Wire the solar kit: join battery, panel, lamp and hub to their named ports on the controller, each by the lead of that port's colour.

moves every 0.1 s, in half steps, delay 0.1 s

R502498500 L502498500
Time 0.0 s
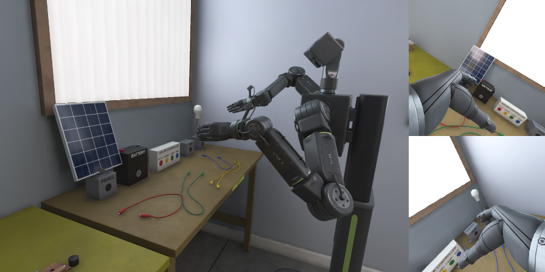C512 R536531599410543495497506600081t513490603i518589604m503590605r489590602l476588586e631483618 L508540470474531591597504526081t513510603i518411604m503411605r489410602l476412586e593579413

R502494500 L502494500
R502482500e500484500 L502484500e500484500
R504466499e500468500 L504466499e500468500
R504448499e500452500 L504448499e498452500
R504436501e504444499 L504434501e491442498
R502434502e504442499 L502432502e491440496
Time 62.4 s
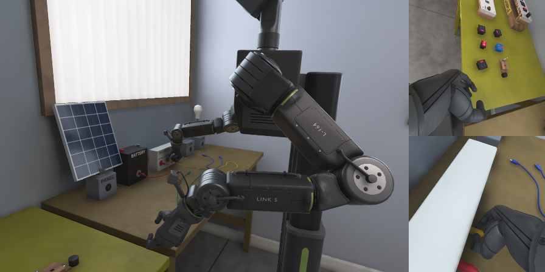C512 R452609582445581480547549573000t512530589i515548591m505538553r491536547l481535543e535543556 L472586383443543570531432566012t514478590i514443592m505464563r492466555l482467550e579544366

R498498497
R507498496
R509498495
hold
hold
Rt503520487
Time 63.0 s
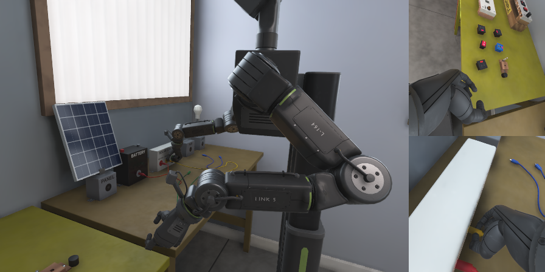C512 R452609582445581480547549573001t514530590i515548591m505538553r491536547l481535543e537543556 L471586383443543570531432567012t514478590i514443592m505464563r492466555l482467550e579544366

hold
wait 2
R497498499t501511494i502489494
R496498500t501500500i500499500
R494498501t500499500i499501500
Rt500498500i498501500
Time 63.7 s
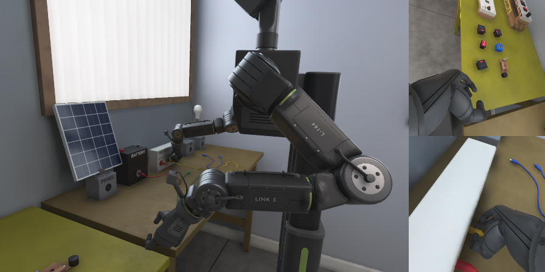C512 R452609582446581480547549573001t513529590i517548592m505538553r491536547l481535543e536543556 L472586383443543570531432566012t514478590i514443592m505464563r492466555l482467550e579544366

R496498500t500498499i499501499
Rt501497500i500502500
Rt500493501i499507499m500499503r500498502l501499502
Rt501495501i499508500m500499506r500499503l500499502
Ri499506499m500499506r500498506l501498505
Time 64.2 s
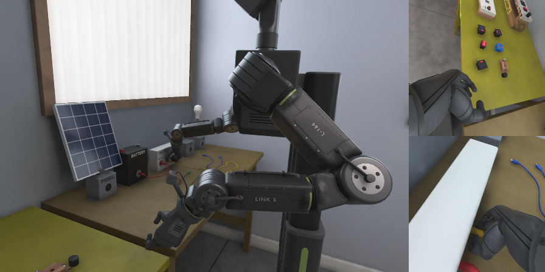C512 R451609582445581480547549573007t514525590i515552592m505537553r491536547l481535543e536543556 L472586383443543570531432566012t514478590i514443592m505464563r492466555l482467550e579544366

Ri500501500m500500505r500500504l500500503
R507492500m500500504l500500503
R518478503499498503500r500500502l500500501
R536464502500498507500l500500501e553478531
R554450496499498510500r500500502l501500501
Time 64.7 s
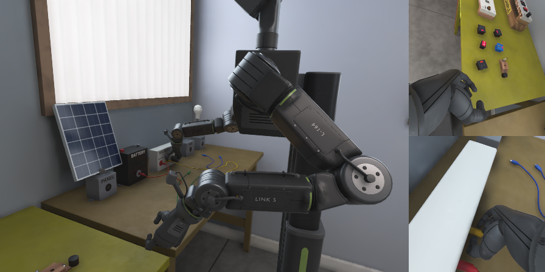C512 R452608582445581480546549573012t514522591i514557591m505536561r491535553l481534548e537543557 L471586383443543570531432566012t514478590i514443592m505464563r492466555l482467550e579544366

R571446483501492513500
R587446467504484514500r500500501
R586460453506474515500l500500501
R572480448507464512500r500499501
R555498448509456511500
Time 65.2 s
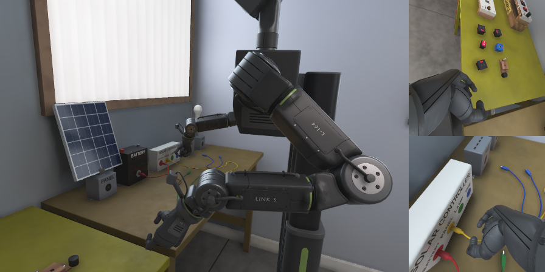C512 R466598579440577478537551578012t514522591i514557591m505536562r491534555l482534549e557534565 L472586383443543570531432566012t514478590i514443592m505464563r492466555l482467550e579544366

R544508453511452507500l501499500
R542510457511452507500l501499500
R541510459511452507500
R539510460512452509500e524450516
R538508461512452509500e520454514
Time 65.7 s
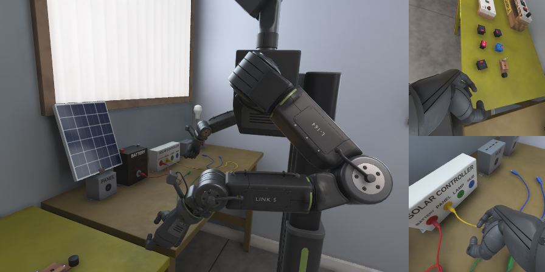C512 R476599569444575465506546588012t514522591i514557591m505536562r491533556l482533550e568524569 L472586383443543570531432566012t514478590i514443592m505464563r492466555l482467550e579544366

R537508460512454509500e512460512
R535508461511454507500e514466508
R535508461511454507500
R534508463511452507500
R534508463512452509500
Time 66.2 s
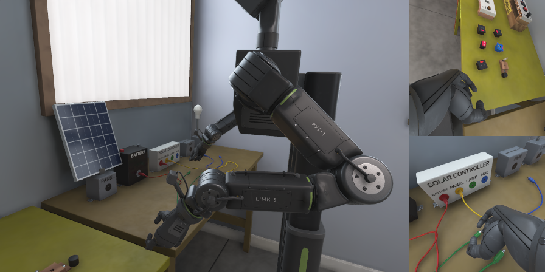C512 R484601561453576454473538589012t514522591i514557591m505536562r491533556l482533550e571516571 L472586383443543570531432566012t514478590i514443592m505464563r492466555l482467550e579544366

R532508464512452509500
R532508464512454509500
R532508464511454507500
R531508463511454507500
R531508463511454507500
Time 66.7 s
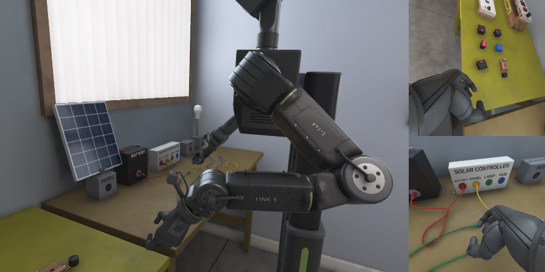C512 R491602554464577448446528579012t514522591i514557591m505536562r491533556l482533550e573512572 L472586383443543570531432566012t514478590i514443592m505464563r492466555l482467550e579544366

R531508463512452509500
R533508462512452509500
R533508462512452509500
R533508462512454509500
R533508462512454509500
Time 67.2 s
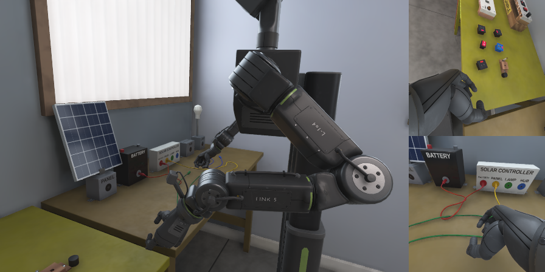C512 R499604545480581445418517555012t514522591i514557591m505536562r491533556l482533550e576512571 L472586383443543570531432566012t514478590i514443592m505464563r492466555l482467550e579544366

R533508462512454509500
R534508459513454506500
R535508458513454506500
R537508457511454507500
R538510454512452509500
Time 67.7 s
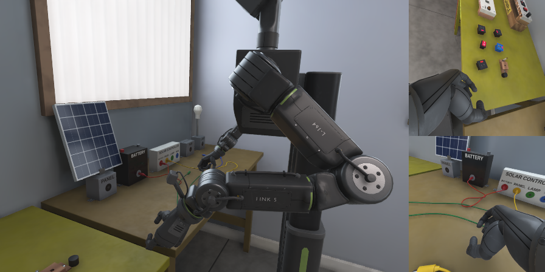C512 R505606538492585448405509530012t514522591i514557591m505536562r491533556l482533550e578513570 L472586383443543570531432566012t514478590i514443592m505464563r492466555l482467550e579544366

R538510454512454509500
R538510454511454507500
R535508458510460506500
R531506465508466505500
R522504475505478504500
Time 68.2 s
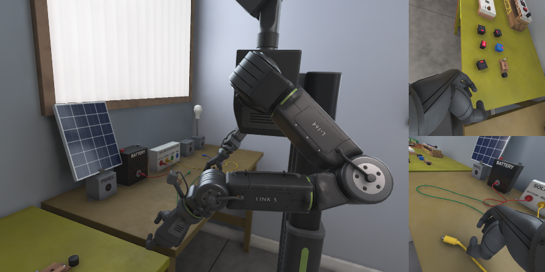C512 R514609528504589455400501494012t514522591i514557591m505536562r491533556l482533550e579513570 L472586383443543570531432566012t514478590i514443592m505464563r492466555l482467550e579544366

R512502486504488502500
hold
hold
hold
hold
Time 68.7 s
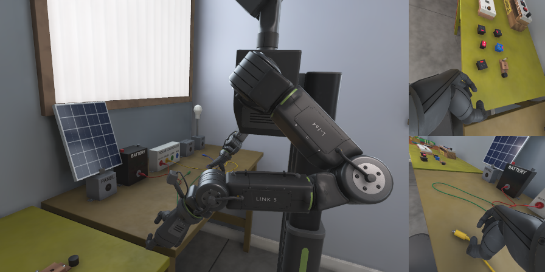C512 R517610525506591458401500484012t514522591i514557591m505536562r491533556l482533550e578513570 L472586383443543570531432566012t514478590i514443592m505464563r492466555l482467550e579544366

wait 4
R497500499
hold
hold
hold
R504512484
R506524471
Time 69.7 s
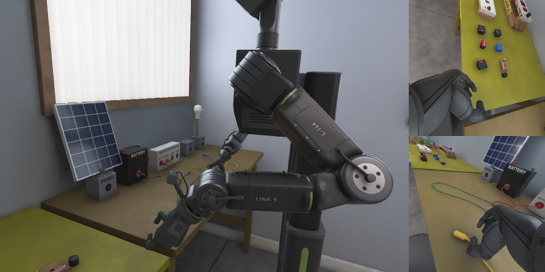C512 R517610525506591458401500484012t514522591i514557591m505536562r491533556l482533550e578513570 L472586383443543570531432566012t514478590i514443592m505464563r492466555l482467550e579544366

R508536463
R507540465499498498500t500503500i500497500
R506542475t500505500i500495500
R502536485
R500524493500500500500i500495500
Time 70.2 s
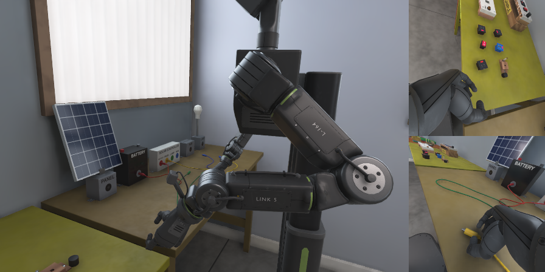C512 R518616520507590458401500484009t514524591i515555591m505536562r491533556l482533550e578520568 L472586383443543570531432566012t514478590i514443592m505464563r492466555l482467550e579544366

Rt500502500i500495500
hold
hold
Rt500501499i501497499
Rt501510495i502490494m500500498r500500498l500500499
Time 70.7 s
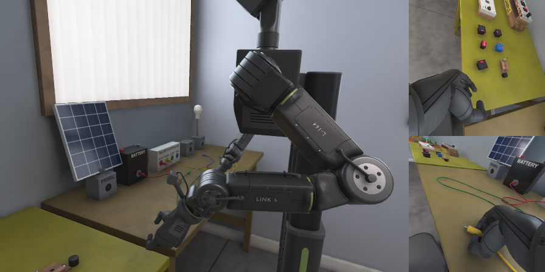C512 R518619519507590458401500484004t515527590i515549591m506536562r491533556l482533550e578523567 L472586383443543570531432566012t514478590i514443592m505464563r492466555l482467550e579544366

Rt502517491i504484490m500500497l500500498
Rt502518490i504484489r500500497l501500498
Rt502519490i504484490m500500497l501500498
R500504500m500500497r500500498l501501498
Rt502518491r500500498
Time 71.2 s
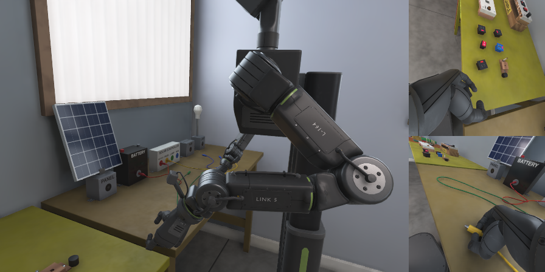C512 R518619519507590458401500484001t515528588i516547589m506536559r491533553l482533548e578523567 L472586383443543570531432566012t514478590i514443592m505464563r492466555l482467550e579544366

Ri503484491m500500497r500500498l500500498
Rt501516492i503485492r500500498l500500498
Rt501515492i503486492m500500498r500500498
R500494500499504498500t501514493i503487493m500501498r500501498l500500498
R500478500496510498500t501513494i502488494r500501498l500501498
R500456500494518494500t501512494i502489494
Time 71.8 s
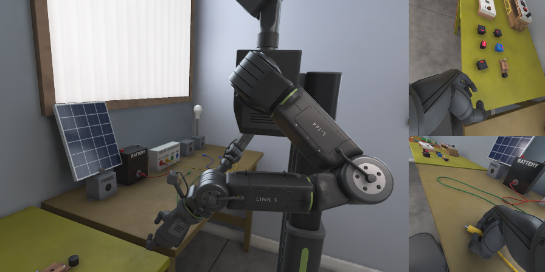C512 R519619519507590458401500484001t515529589i516547590m506537554r492533550l482533544e578523567 L472586383443543570531432566012t514478590i514443592m505464563r492466555l482467550e579544366

R497438499491524493500t501508497i502492496m500501499r500501498
R487434494490530492500t500502499i500496498m500501499l500501499
R468444486488534491500t501503499r500501499e479464519
R447460478487538489500t501505498r500501499e463490515
R426478470487542489500t501507497i500495497
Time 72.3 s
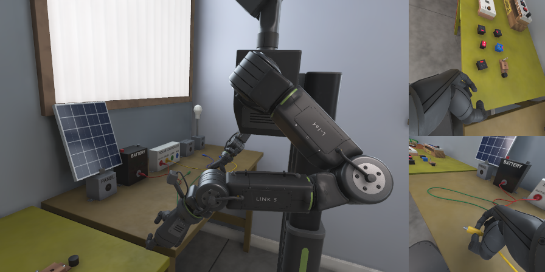C512 R517609518504588453400504499003t514528590i516548591m506538553r492535547l482535543e578515570 L472586383443543570531432566012t514478590i514443592m505464563r492466555l482467550e579544366

R413490463486544488500t501508497i501493497r500501500
R409498461486544488500t501509496i501492496
R410498458485542486500t502510495i502491495
R413498459486542488500t501511496i502490495
R414498461486542488500
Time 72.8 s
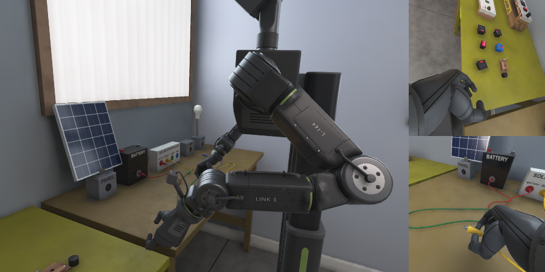C512 R500605511494582443406515531002t515528590i515548591m506538552r492536547l482535542e570523569 L472586383443543570531432566012t514478590i514443592m505464563r492466555l482467550e579544366

R414498461486544488500t501510496
R416500461486544488500t502509496i501491495
R416500461486544488500t502508497i501492496
R419500462486544488500t502507497i501493496e452574447
R417498463486544488500t501506497i501494497
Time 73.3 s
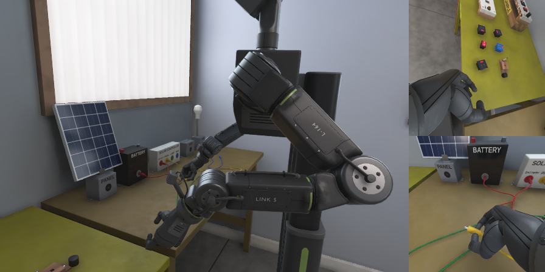C512 R481605503483577438422528555002t515528590i515548592m506538552r492536547l482535542e563540561 L472586383443543570531432566012t514478590i514443592m505464563r492466555l482467550e579544366

R419498465487546487500
R417498463487546487500t501505497
R419498462486544488500
R419498462487544489500t501506497
R419498462487544489500t501507497
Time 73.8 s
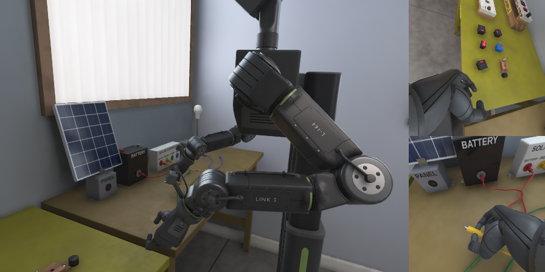C512 R465605496472573438443540572003t515528590i515548592m506538552r492536547l482535542e551554548 L472586383443543570531432566012t514478590i514443592m505464563r492466555l482467550e579544366

R418498460487544489500t501508497i501493496e426538418
R418498460486544488500e421530419
R415496460486544488500e418520416
R414496461486544488500e416514410
R411498460486546488500e411502413
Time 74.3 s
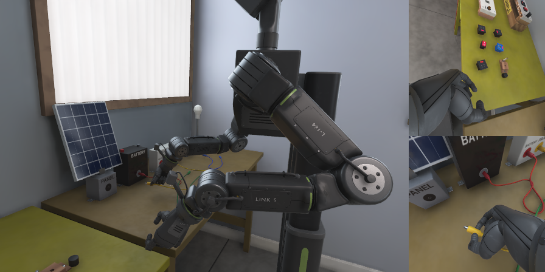C512 R446605487458569442475553581003t515528590i515548592m506538552r492536547l482535542e536562531 L472586383443543570531432566012t514478590i514443592m505464563r492466555l482467550e579544366

R410498458487546487500e401486424
R410498458487544487500e398474426
R414500465488542488500e407468425
R421506477488540491500e420466429
R436512489488536491500
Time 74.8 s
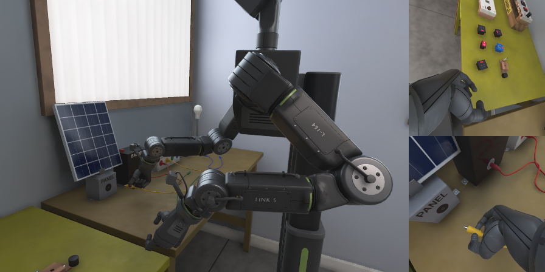C512 R426605479447569450506562578003t515528590i515548592m506538552r492536547l482535542e516560514 L471586383443543570531432566012t514478590i514443592m505464563r492466555l482467550e579544366

R450518502490532492500
R462520511491526493500
R469520514494522494500
R478516513495518496500e468474486
Rt501506498
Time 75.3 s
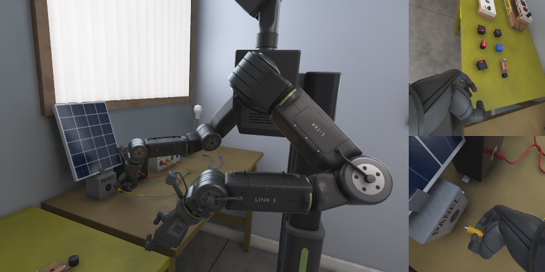C512 R415609479441569458527566570003t515528590i515548592m506538552r492536547l482535542e505553504 L471586383443543570531432566012t514478590i514443592m505464563r492466555l482467550e579544366

Ri501494497
Rt501503499i501496498m500499501l500500501
Ri501497499m500499502r500500501l500500502
R501498502m500499503r500499502l501499502
Rl501499502
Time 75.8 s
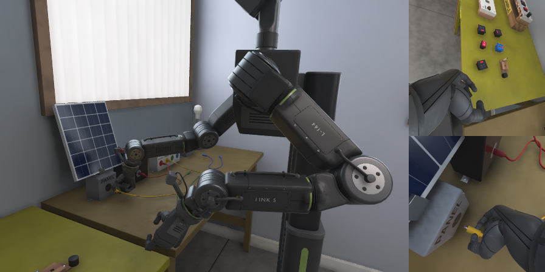C512 R413610480439569460531567568003t515527590i516548592m506538553r492536547l481535543e502551503 L471586383443543570531432566012t514478590i514443592m505464563r492466555l482467550e579544366

Rr500499502
hold
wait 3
R507498503t500503499i500497498m500500501l500500501
hold
Rr500500501
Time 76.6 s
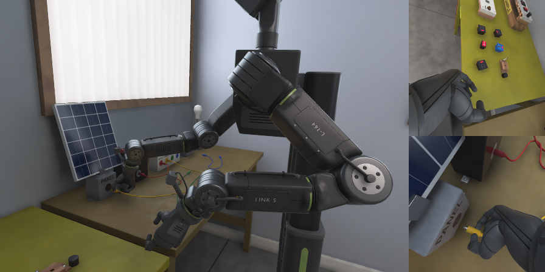C512 R413610480440569460531567568003t515527590i516548592m506537556r492535550l482534545e502551503 L471586383443543570531432566012t514478590i514443592m505464563r492466555l482467550e579544366

hold
Rt501504498i501496498
Rr500500499l500500499
Rm500500499
R498498504500502500500
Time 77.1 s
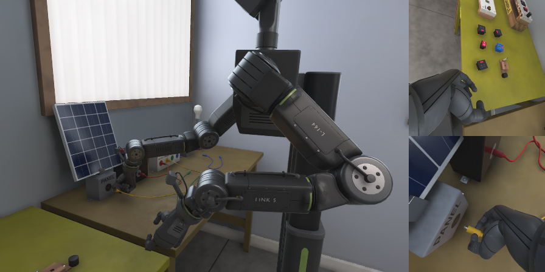C512 R413610480440569460531567568003t515527590i516548592m506537556r492535551l482534546e503551503 L471586383443543570531432566012t514478590i514443592m505464563r492466555l482467550e579544366

R492496510500504500500t500505499i500495498r499501499
R487496513498506501500m500500499e484486505
R488496514499506503500r500501499l500501499e484486507
R489496513501506502500t501504498e485484509
R490496511i501496498e485486506
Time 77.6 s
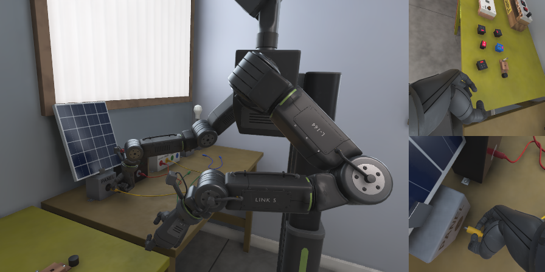C512 R411609481438569461533567567003t515528591i515548592m506537555r491536549l482534545e501550504 L471586383443543570531432566012t514478590i514443592m505464563r492466555l482467550e579544366

R491498508t501503498l501500500e483484503
R490498506t501503499m500500501r500499501l501499501e485484502
R491498505e487486501
Re491490501
Rt501504499
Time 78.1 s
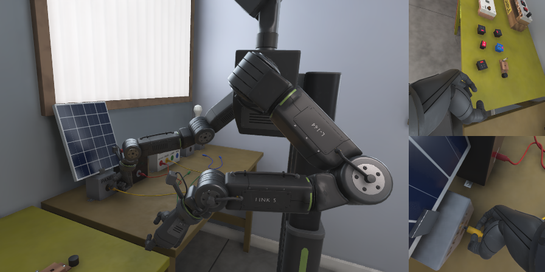C512 R409609483437569463534567567003t515527590i516548592m506537555r492535549l482534545e498547505 L471586383443543570531432566012t514478590i514443592m505464563r492466555l482467550e579544366

Rt501505498i501495497
Rt501506498m500500499r499501499l500501499
Ri501494497m500500498
Rt502508497i501493496r500501498
Rt502509496i501491495l500500499
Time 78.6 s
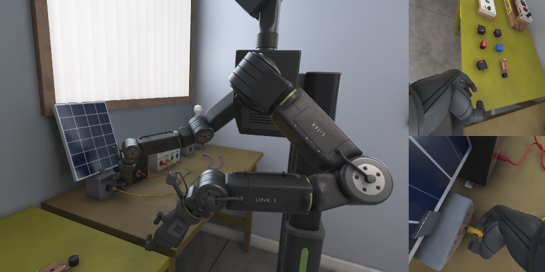C512 R409609483437569463534566567002t515528590i516548592m506537554r491536549l482535544e497546505 L471586383443543570531432566012t514478590i514443592m505464563r492466555l482467550e579544366

Rm500501499
Ri502492496l500500499
Rr500500499
hold
Rt502510495i501490494
R497498502t503516491i502484489m500499500
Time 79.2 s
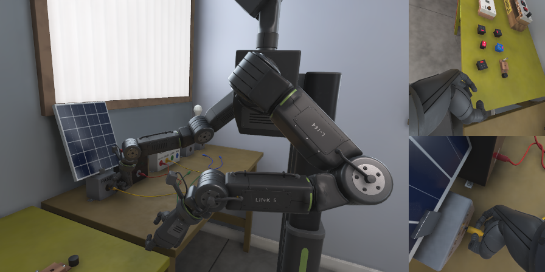C512 R409609483437569463534566567002t515528590i517548592m506538553r492536547l482535543e497546505 L472586383443543570531432566012t514478590i514443592m505464563r492466555l482467550e579544366

R492498502t503520488i503481486
R489496502t504520488e486484497
R486496504e482480497
R484496505e482478497
R482496506m500501499e483476494
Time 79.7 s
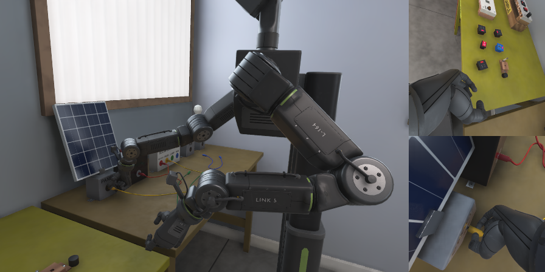C512 R407609483438569463534566567001t515529589i516547591m506537553r492536547l482535543e496544504 L472586383443543570531432566012t514478590i514443592m505464563r492466555l482467550e579544366

R481494504e482476492
R483494503e483478491
R484494505
Rt503519489
hold
